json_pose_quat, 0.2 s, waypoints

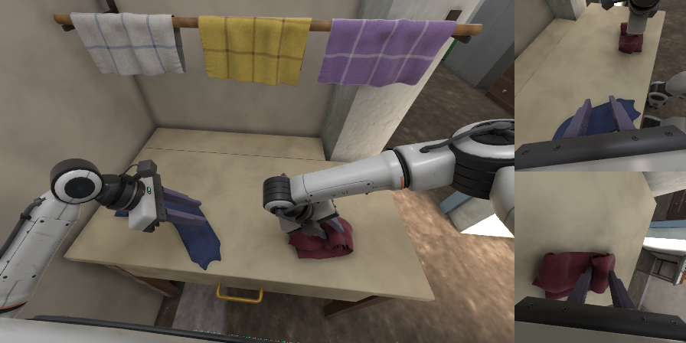R 400 -174 821, 12 -62 -77, 16 -76 64, 40. L 389 192 878, 28 -50 -82, -87 -49 0, 44. Base. Head 6 49. Camera 148 8 1337, 66 7 -75, 10 -100 0
{"right": {"position": [0.400, -0.174, 0.821], "rotation": [0.337, 0.936, 0.095, 0.032], "gripper": 0.040}, "left": {"position": [0.389, 0.192, 0.878], "rotation": [0.151, 0.824, -0.480, 0.260], "gripper": 0.044}, "base": [0.000, 0.000, 0.000], "head": [0.099, 0.850]}

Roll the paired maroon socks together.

{"right": {"position": [0.399, -0.164, 0.836], "rotation": [0.342, 0.935, 0.093, 0.036]}, "left": {"position": [0.389, 0.191, 0.878], "rotation": [0.150, 0.826, -0.478, 0.259]}}
